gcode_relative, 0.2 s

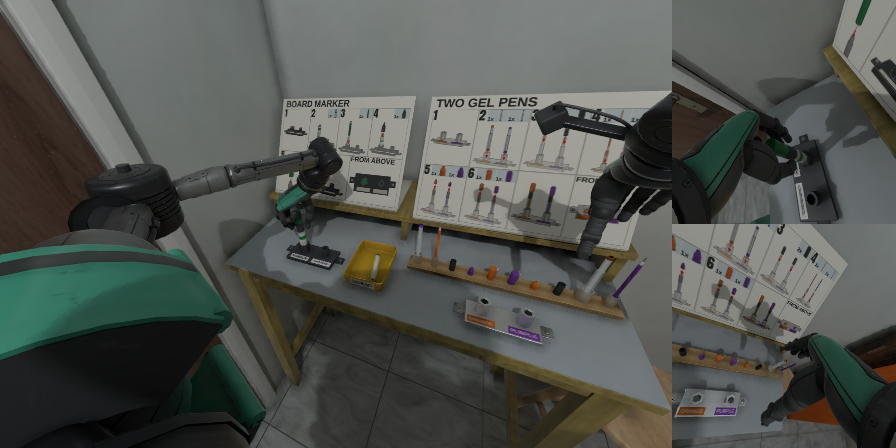R 596 33 228, 0 0 -100, 100 0 0, 96, tips 15 -12 123, 21 106 124, 4 106 125, -13 107 122, -28 104 102. L 422 562 103, 2 0 -100, 54 -84 1, 27, tips 15 -26 125, 24 -67 126, 7 -68 126, -10 -40 66, -21 -39 59. Base. Camera 128 65 494, 53 62 -58, 71 -70 -10

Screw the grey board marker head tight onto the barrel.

T2 G91 G1 X-0.5 Y-0.1 Z0.7 A-0.2 B0.2 C4.2 S27.1
